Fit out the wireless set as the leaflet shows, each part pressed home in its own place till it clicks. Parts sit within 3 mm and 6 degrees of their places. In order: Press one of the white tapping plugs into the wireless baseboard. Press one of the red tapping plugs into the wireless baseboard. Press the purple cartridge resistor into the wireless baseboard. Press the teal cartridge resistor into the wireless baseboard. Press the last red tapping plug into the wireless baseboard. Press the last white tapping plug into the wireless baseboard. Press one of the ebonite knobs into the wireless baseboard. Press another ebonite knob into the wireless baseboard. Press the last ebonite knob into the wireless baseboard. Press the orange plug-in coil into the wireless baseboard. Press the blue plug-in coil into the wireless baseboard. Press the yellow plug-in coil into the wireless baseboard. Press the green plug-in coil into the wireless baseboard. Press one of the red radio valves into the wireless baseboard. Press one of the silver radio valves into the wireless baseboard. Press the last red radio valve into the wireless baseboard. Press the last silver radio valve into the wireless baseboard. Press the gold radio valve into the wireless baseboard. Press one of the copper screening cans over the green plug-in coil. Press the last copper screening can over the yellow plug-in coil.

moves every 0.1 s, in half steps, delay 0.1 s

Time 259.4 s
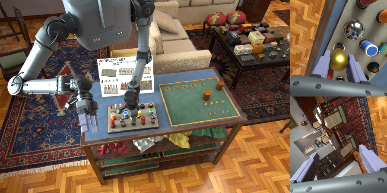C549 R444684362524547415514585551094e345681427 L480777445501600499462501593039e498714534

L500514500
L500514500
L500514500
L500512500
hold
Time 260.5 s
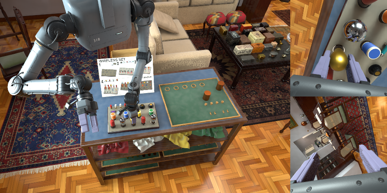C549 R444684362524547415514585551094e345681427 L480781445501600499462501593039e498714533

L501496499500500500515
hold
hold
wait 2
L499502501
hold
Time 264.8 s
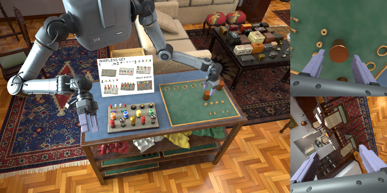C549 R444684362524547415514585551094e345681427 L621779509500600500459500591064e536705532

L500500500500498500500
hold
L500502500
L503518500
L501534501
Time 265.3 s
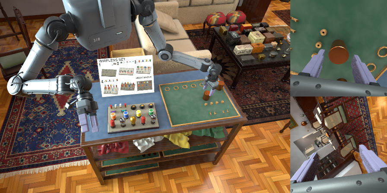C549 R444684362524547415514585551094e345681427 L621779509500600500458500591064e536705532

L501534501
L500528500
hold
L500504500
hold
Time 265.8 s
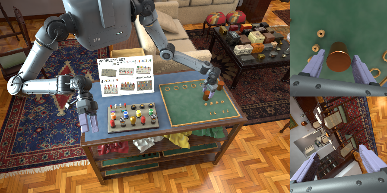C549 R444684362524547415514585551094e345681427 L621787509500600500458500591064e539704533

hold
L500500500500500500494
hold
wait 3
L500500500500500500494
hold
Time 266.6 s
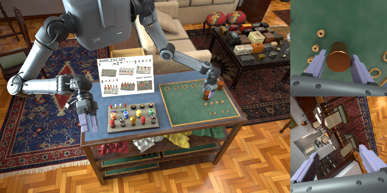C549 R444684362524547415514585551094e345681427 L621787509500600500458500591053e539704533

L500500500500500500494
hold
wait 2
L500498500500500500494
hold
L500500500
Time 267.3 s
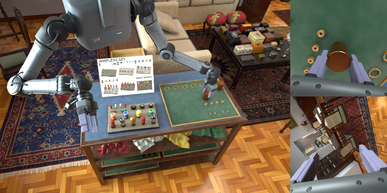C549 R444684362524547415514585551094e345681427 L621787509500600500458500591050e539704533

hold
L500496500
L500480500
L500462500
L500446500
L500442500
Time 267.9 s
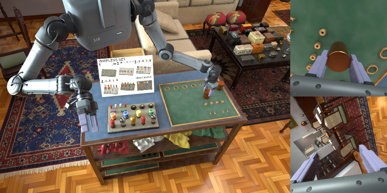C549 R444684362524547415514585551094e345681427 L621781509500600500458500591050e537705533

L500462500
L500488500
hold
L500500500
L497496497
L475488491
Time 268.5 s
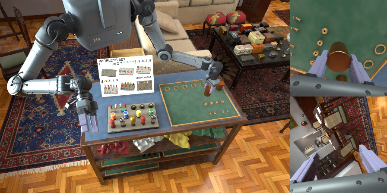C549 R444684362524547415514585551094e345681427 L621774510500600500458500591050e535706532

L448480482
L423480473
L409486467
L401490464
L401492464501502501500
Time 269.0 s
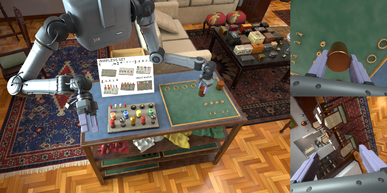C549 R444684362524547415514585551094e345681427 L605770504500600500458500591050e520711531

L402494465
L402494465
L401494464
L402496462499502501500
L404496464e438498524
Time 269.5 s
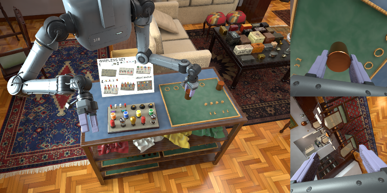C549 R444684362524547415514585551094e345681427 L578768494500600501458500591050e498714535

L402494465500502500500e445496529
L402494465
L402494465
L402494465
L402496465
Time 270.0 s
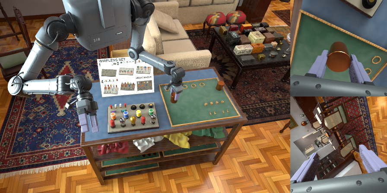C549 R444684362524547415514585551094e345681427 L551766485501600500460500592050e484713546

L404496464499502501500
L404494464
L402494462
L402496465500502500500
L404496464
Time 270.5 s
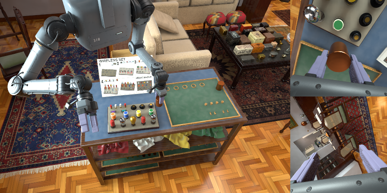C549 R444684362524547415514585551094e345681427 L523765475500600500460500592050e486711558

L404496464
L408498465
L416502468500502503500e516506477
L432506473e508506473
L447508478e509506478
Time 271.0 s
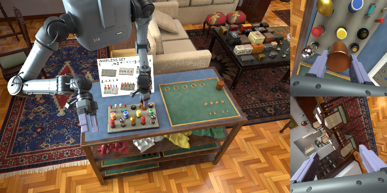C549 R444684362524547415514585551094e345681427 L497764467500600500462500592050e495712557

L471516489e509504486
L489520497500500500500e506500495
L499514499e503500497
Le501500499
hold
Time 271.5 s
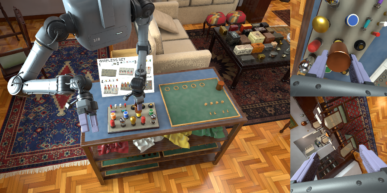C549 R444684362524547415514585551094e345681427 L489768464500600500462500592050e498713554

hold
L501508501
L501516501
L501526501
L500532500
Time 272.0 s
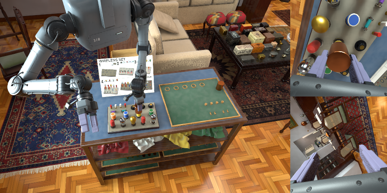C549 R444684362524547415514585551094e345681427 L490770464500600500462500592050e498713554

L500534500
L500534500
L500532500
L500528500
L500518500
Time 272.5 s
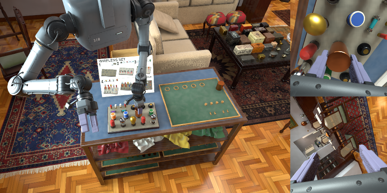C549 R444684362524547415514585551094e345681427 L490779464500600500462500592050e500713553

L500512500
L499510499
L499510499
L500510500
L501512501
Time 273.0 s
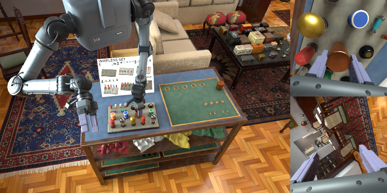C549 R444684362524547415514585551094e345681427 L490783464500600500462500592050e501713552

L500508500
hold
hold
L500502500
L500498500
L500496500
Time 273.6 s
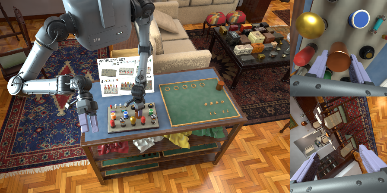C549 R444684362524547415514585551094e345681427 L490783464500600500462500592050e501713552

hold
hold
hold
L500470500
L500440500
L500418500500496500500
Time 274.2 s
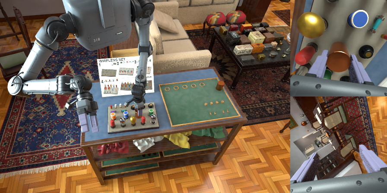C549 R444684362524547415514585551094e345681427 L490778464500600500462500592050e499713553

L506408500501490499500e479500503
L520412504501482499500e477500502
L535428506500472500500
L548462508500466500500
L556496508501466499500
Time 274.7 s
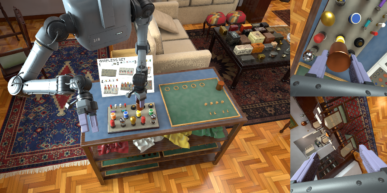C549 R444684362524547415514585551094e345681427 L495757465500600499447500585050e495712555

L560518509501466499500
L559528508500466500500
L549534506500470500500
L539534504500476500500
L522530504499486499500
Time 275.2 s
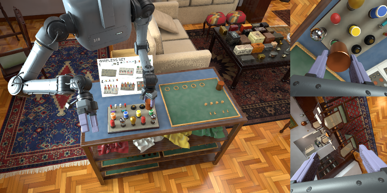C549 R444684363524547415514585551094e345681427 L509762466499600500425499566050e494712555

L507524502499494499500
L501514501
hold
hold
hold
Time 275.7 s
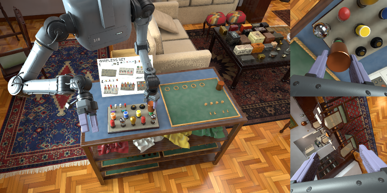C549 R444684362524547415514585551094e345681427 L512768467500600500421500561050e494712556

L500506500
L500516497
L500526497
L500532497
L500536500
L500534500
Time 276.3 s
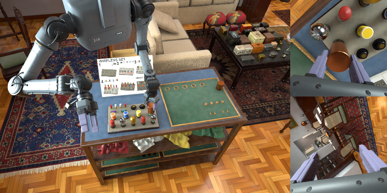C549 R444684362524547415514585551094e345681427 L512773466500600500421500561050e495712555

L500530500
L500526500
L500520500
L500512500
L500510500
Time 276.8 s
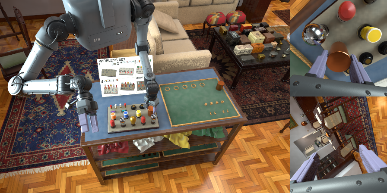C549 R444684362524547415514585551094e345681427 L512781467500600500421500561050e495712555

L500510500
L500512500
L500512500
L500508500
hold
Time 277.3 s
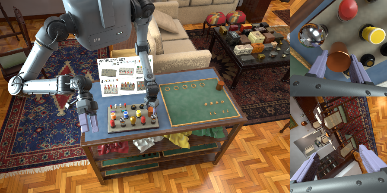C549 R444684363524547415514585551094e345681427 L512783467500600500421500561050e495712554

hold
L500502500
L500498500
L500496500
hold
hold
